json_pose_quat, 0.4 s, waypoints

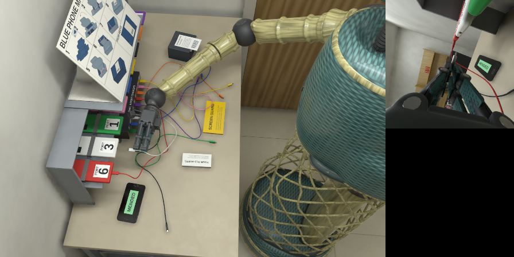R 662 364 163, -28 96 0, 0 0 -100, 6. Base. Camera 183 882 1396, 24 -47 -85, -89 -45 0
{"arm": {"position": [0.662, 0.364, 0.163], "rotation": [0.701, -0.699, -0.100, 0.099], "gripper": 0.006}, "base": [0.000, 0.000, 0.000]}

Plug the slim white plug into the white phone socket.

{"arm": {"position": [0.690, 0.374, 0.168], "rotation": [0.699, -0.700, -0.101, 0.103], "gripper": 0.000}, "base": [0.000, 0.000, 0.001]}
